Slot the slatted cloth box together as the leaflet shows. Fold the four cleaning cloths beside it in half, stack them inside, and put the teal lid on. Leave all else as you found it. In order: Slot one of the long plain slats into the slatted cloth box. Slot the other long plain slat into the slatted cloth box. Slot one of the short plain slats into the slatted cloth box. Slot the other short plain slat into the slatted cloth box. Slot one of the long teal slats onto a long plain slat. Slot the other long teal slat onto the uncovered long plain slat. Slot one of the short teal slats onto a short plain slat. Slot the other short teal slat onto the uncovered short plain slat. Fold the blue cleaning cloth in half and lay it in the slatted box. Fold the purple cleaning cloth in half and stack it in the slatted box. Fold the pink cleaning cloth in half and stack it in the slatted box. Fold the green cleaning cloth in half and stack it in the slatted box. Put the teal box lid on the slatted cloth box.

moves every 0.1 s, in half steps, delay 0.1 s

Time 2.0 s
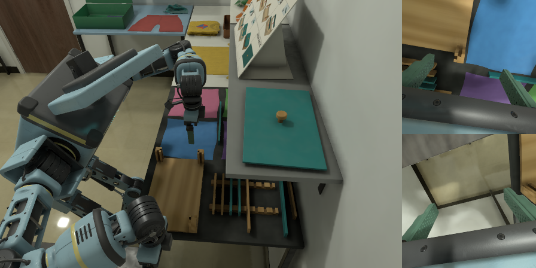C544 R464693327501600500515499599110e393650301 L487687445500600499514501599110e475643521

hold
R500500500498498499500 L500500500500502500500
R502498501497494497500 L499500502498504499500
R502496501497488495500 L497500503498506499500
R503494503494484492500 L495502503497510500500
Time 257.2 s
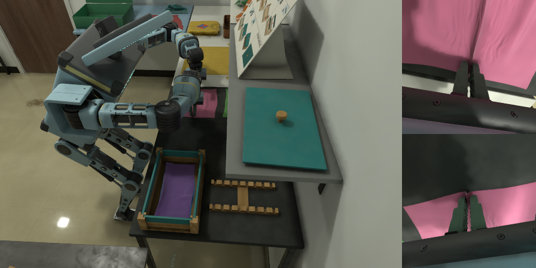C544 R484727519501600500400501508007e464665446 L488728573500600500400500508006e450670641

R500506500499500502495 L500506500500502500495
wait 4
R501508498
hold
hold
R501500498500500500500 L500498500
R501492498501500498500 L500490500
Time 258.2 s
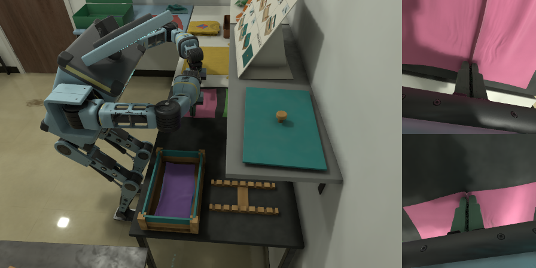C544 R484727519500600499400500508002e464665446 L488728573501600500400501508003e450670641

R501480498 L502478501498500499500
R500468500500500497500 L500466500500500497500
R498460499498500496500 L500460500501500496500
R500456500500500494500 L500456500498500496500
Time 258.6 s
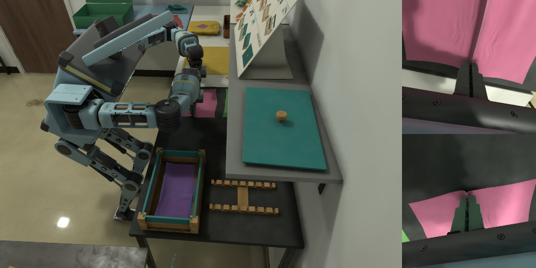C544 R484723519502600500400502508002e464663445 L488723573501600500400501509003e450668642

R501452498501500496500 L500452500498498496500
R501450498500500494500 L502450501500500494500
R503444500499502492500e497460500 L504444501501500490500
R506440500499502489500e496454499 L506440500499500489500
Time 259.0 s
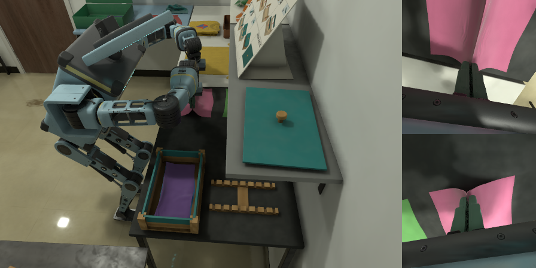C544 R484713518506600500401506508002e464657444 L488712573505600499400505508003e449665642

R507438498498500487500 L507436498499500489500
R508438497498500487500 L508436497499500486500
R509438492499500489500 L509438492499500486500e505474494
R512440486499500489500 L512442486499500489500e511470491
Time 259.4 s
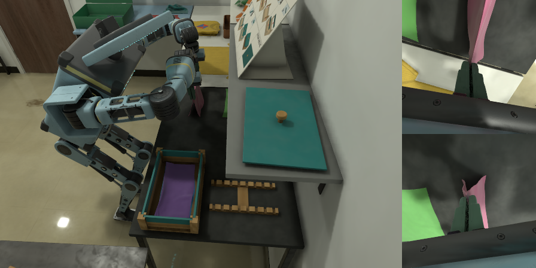C544 R486697518516599499402516509002e462646444 L490697573516599498402516508003e450659642

R513440482498500487500 L513442482499500489500e517476483
R513442479499500489500 L513442479499500489500e522482484
R511448481498500490500 L511448481499500492500e519480482
R510456482499500492500 L510454482499502492500
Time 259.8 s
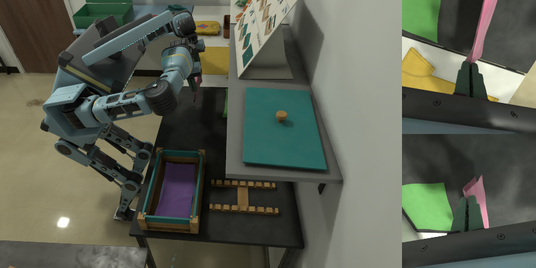C544 R489684514525597499403525509002e460638441 L493684569524597498403524508003e454654638

R509466487498502493500 L509466487499500492500
R505478491498502496500 L505478491500500494500
R503488497500500497500 L503488497
L501496498
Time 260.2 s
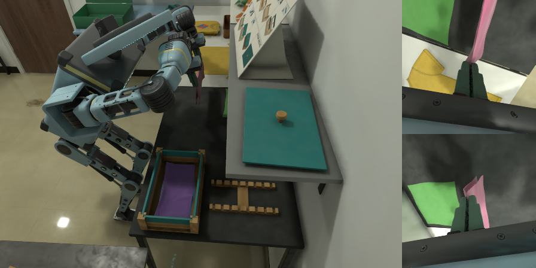C544 R490677512528596497405529509002e459635439 L494677566528596497405529508003e455652637

hold
hold
hold
hold
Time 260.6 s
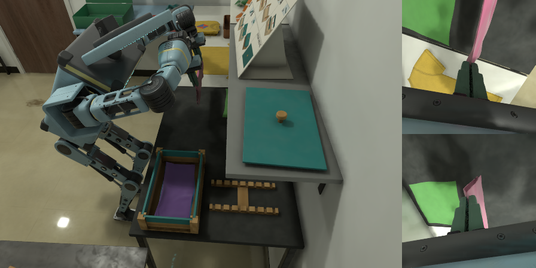C544 R490677511529596497405529509002e459635439 L494677566529596497405529508003e456652636

hold
hold
hold
hold
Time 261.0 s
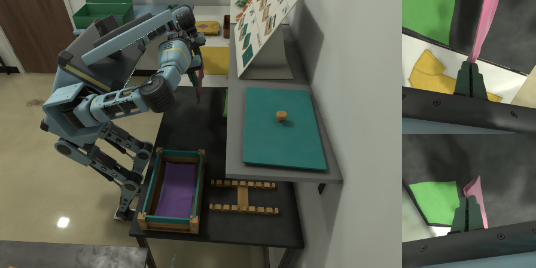C544 R490677511529596497405529509002e459635439 L494677566529596497405529508003e456652636

hold
hold
hold
hold
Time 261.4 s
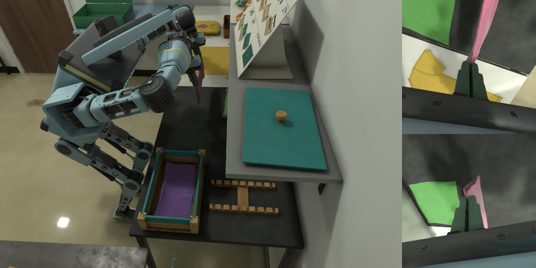C544 R490677511529596497405529509002e459635439 L494677566529596497405529508003e456652636

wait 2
B500499500
B500495500
B500490500
B500485500
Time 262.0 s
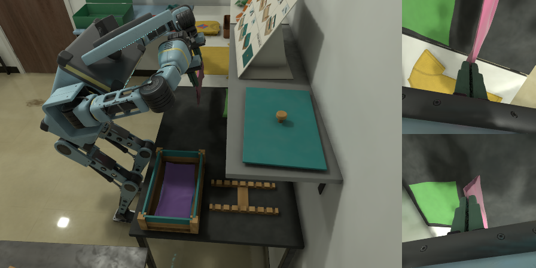C544 R490677511529596497405529509002e459635438 L494677566528596497405529508003e456652635

B500480500
B500475500
B500471500
B501469500
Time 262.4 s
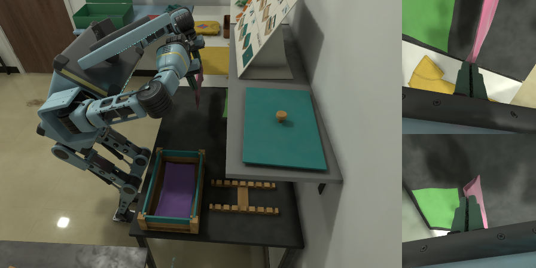C544 R489677503529596497405529509002e457635430 L493677557528596497405529508003e454652627

B501467500
B500465500
B500464500
B500465500
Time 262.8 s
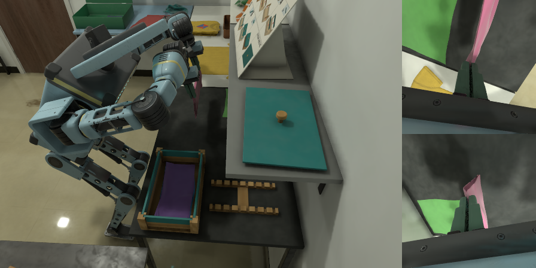C544 R487677488529596497405529509002e456635415 L491677543528596497405529508003e452652613

B500466500
B501468500
B501471500
R500500500 B500474500
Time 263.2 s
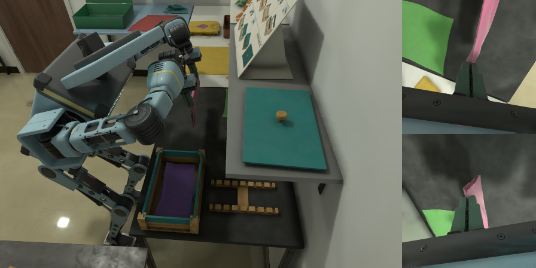C544 R485677473529596498405529509002e453635400 L489677527529596497405529508003e450652597

B500478500
L499500502 B500483500
B500488500
B500493500
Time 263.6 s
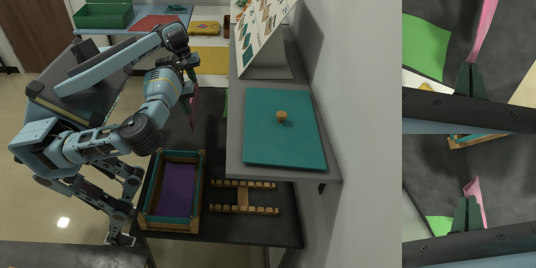C544 R483677462529596498405529509002e452635390 L487677517529596498405529509003e449652588

hold
hold
hold
hold
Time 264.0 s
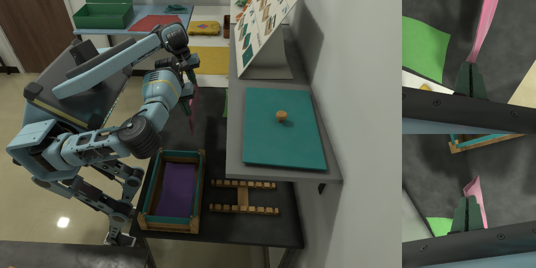C544 R483677461529596498405529509002e452635389 L487677516529596497405529508003e449652586

hold
hold
R501500490 L501500490
R501500477 L501500477
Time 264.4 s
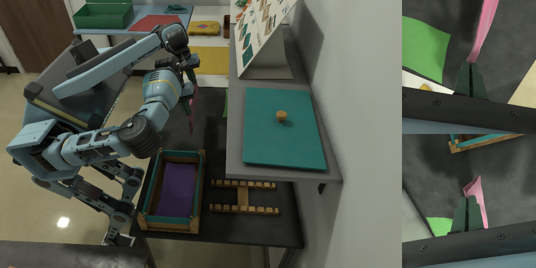C544 R483677461529596498405529509002e452635389 L487677516529596497405529508003e449652586

R502500462 L502498462
R501498450 L502498452500500497500
R502498440500500497500 L503498442e533482459
R503498433 L503498433500502497500e532468451
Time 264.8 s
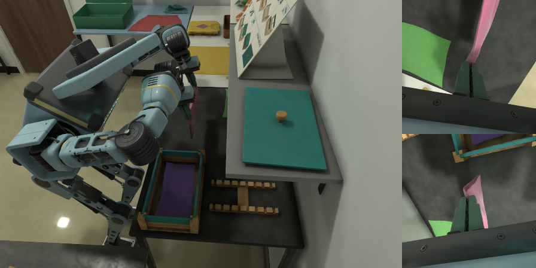C544 R483677453529596498405529509002e451636381 L487677508529596497405529509003e454651580

R502498430 L504498429500502497500e532468448
R502498430498502499500 L502500430
R504498432 L502498430498500499500
R504500432498500499500 L502500430500500497500
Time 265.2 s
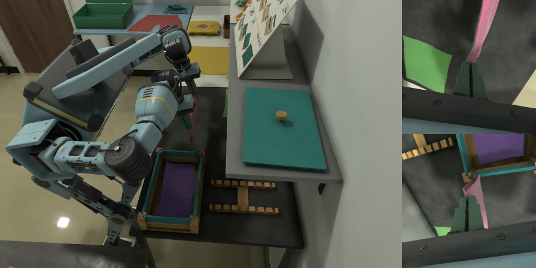C544 R484676438531595497405531510002e446637368 L488676493530595497405531509003e461645568

R502498430e469508441 L504498432
R502498430e465502443 L504498432500502497500
R501498432 L502500430
R501498432 L499500431498500499500
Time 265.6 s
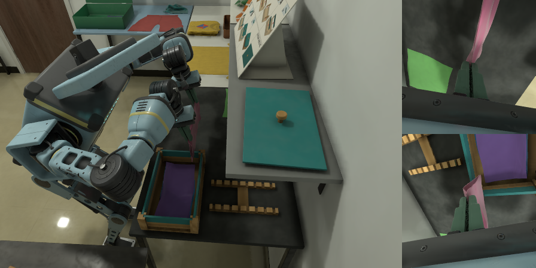C544 R484676423531595497406532509002e440639355 L489676478532595497406532510003e468643554

R499500431 L498500429
R497500431 L497500431
R495502432 L497502431499500502500
R495502432 L497502431
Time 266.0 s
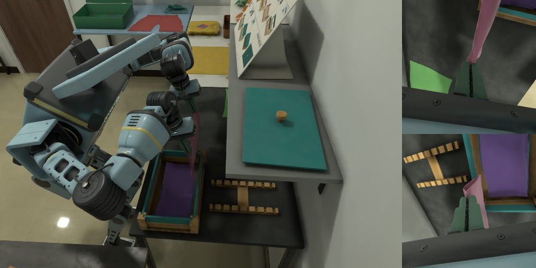C544 R484676408532595497406532509002e432642344 L488676462532595497406532509003e472641539

R497500431500500503500 L497502431
R497500431e455510461 L497500431500500500500
R497500431e455506466 L495500432500502503500e497492434
R495500432e458508469 L497500434e493492435
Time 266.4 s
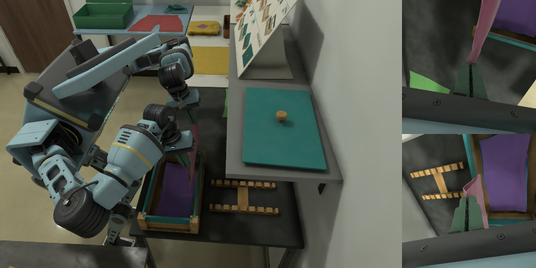C544 R483676392530595497405530509002e423645335 L488677447531595497405531509003e473640524

R497502439500500503500 L497500439500500500500e492494442
R498502448 L498502448e491494450
R497500460 L499502459
R498500475 L498500472
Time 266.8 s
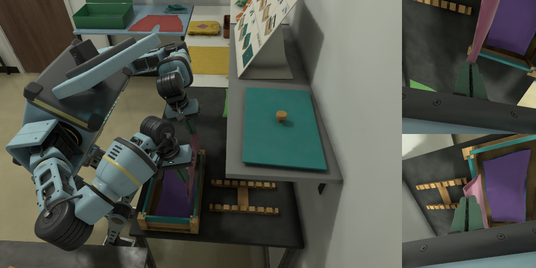C544 R482677379529596497405529509002e414647329 L487677433530595497405530510003e471639511

R501500487 L498500487499500502500
L500500497
L502500501
R499500502
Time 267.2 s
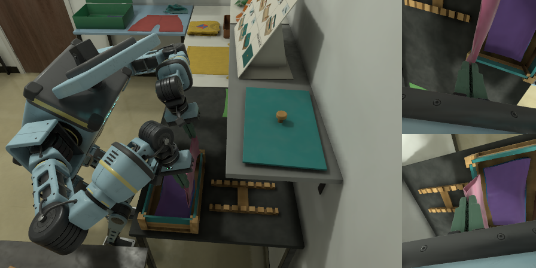C544 R482677375529596497405529509002e412648328 L487677429529596497405529509003e470639507

hold
hold
hold
hold
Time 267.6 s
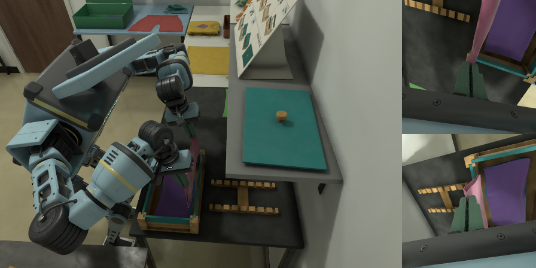C544 R482677375529596497405529509002e412648328 L487677429529596497405529509003e470639507

hold
hold
R500506500 L500506500
R501512498 L500512500
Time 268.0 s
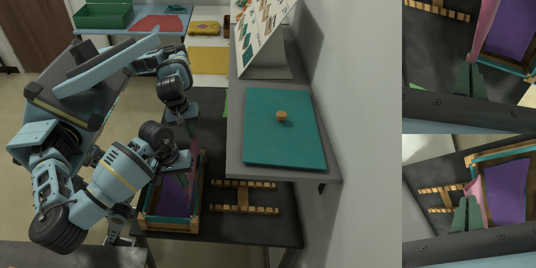C544 R482677375529596497405529509002e412648328 L487677429529596497405529509003e470639507

R500520497 L500520500
R500526497 L501526498
R501534498 L501534498
R501540498502502501500 L501540498
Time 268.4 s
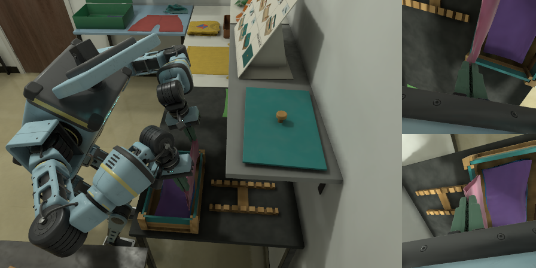C544 R482682375529596497405529509002e412650327 L487682429529596497405529510003e471641508

R501542498 L503542500502500501500
R501540498502500501500 L500540500
R496538502 L494538500
R489532501 L489532501
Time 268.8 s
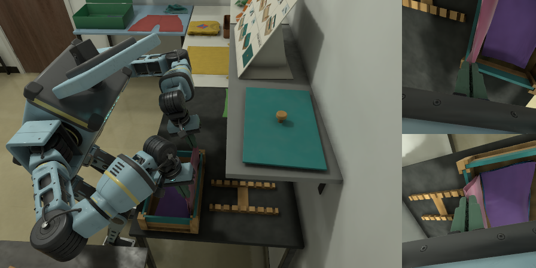C544 R482691374528596498405528510002e411653326 L487691429528596498405528510003e472645508

R480528501 L482528503
R477526502 L479526503
R476526503499500502500 L476526503500500503500
R475526502500500503500 L473528503
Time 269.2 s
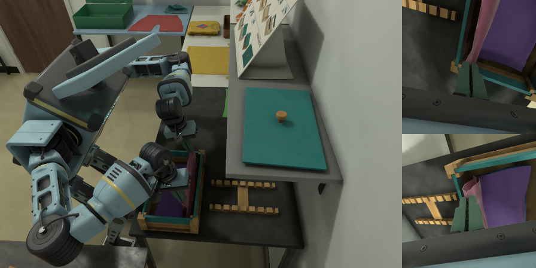C544 R478697375528596498405528510002e408656325 L483698430528596498405528510003e473649508

R473526503500500503500e481500491 L472528502
R472526502500500503500e481500491 L472526502
R472526502 L472526502500500503500
R472528502 L472528505
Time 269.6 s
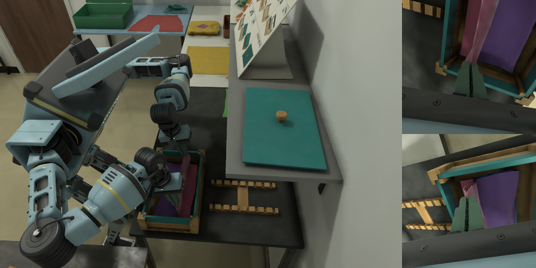C544 R471703375526597498404526510002e404657323 L476704430527596497404527510003e473651508

R473524503 L473524503
R472526505 L473526503
R473526503 L473526503
R475526502 L475526502
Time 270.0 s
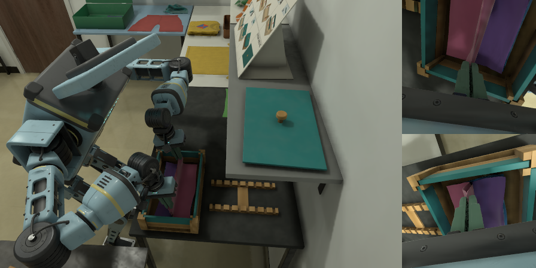C544 R465709376526597497404526510002e401659322 L470709431526597498404526510003e473655508

R475526502 L475526502
R477526502 L477526502
R480524501 L480524501
R480522501 L482522503
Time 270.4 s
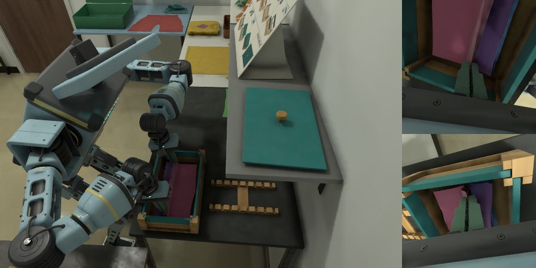C544 R460715377526597497404526510002e397662320 L465715431526597498404526510003e473658507

R483518501 L482518503
R486514501 L485514502
R487512502 L489512501
R489510501 L489510501
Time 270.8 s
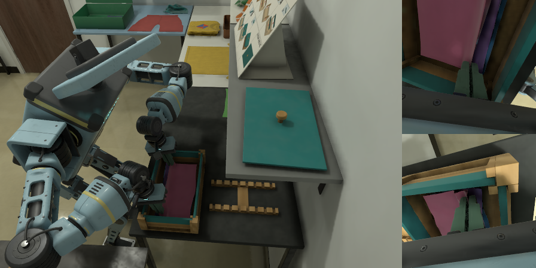C544 R457718377526597498404526510002e394663320 L461719432526597498404526510003e473660506

R492508501 L492508501
R494506500 L494506500
hold
hold
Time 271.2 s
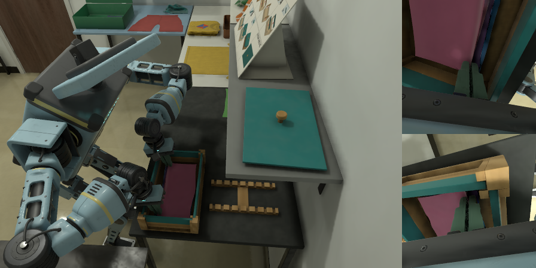C544 R455720377526597498404526510002e393664319 L460721432526597498404526510003e473661506

hold
R503500500500500500510 L503500500500500500510
R503500500500500500507 L506500500500500500507
R503500500
R503500500500500500504 L503500500501500498504
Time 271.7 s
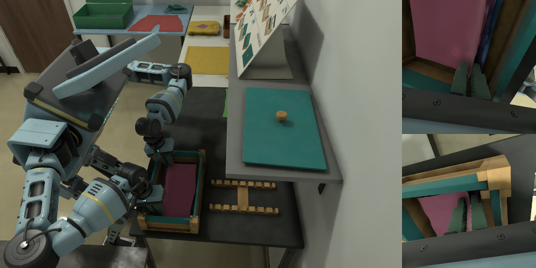C544 R455720377526597498404526510009e393664319 L460721432526597498404526510009e473662506

R506500500 L504498498
R506500500500500500505 L504498498498500499508
L504500498
R503500500 L504500498
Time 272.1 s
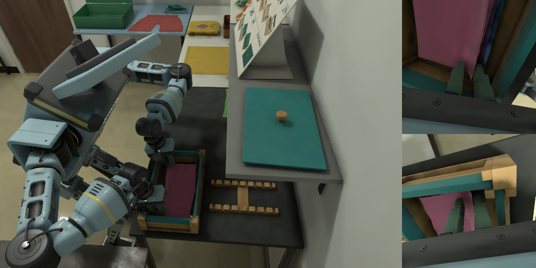C544 R456720377526597498404526510017e394664320 L461720432526596497404527510018e473661506

hold
L500500500
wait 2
R500496500 L500496500
R498492499 L500492500502500501500
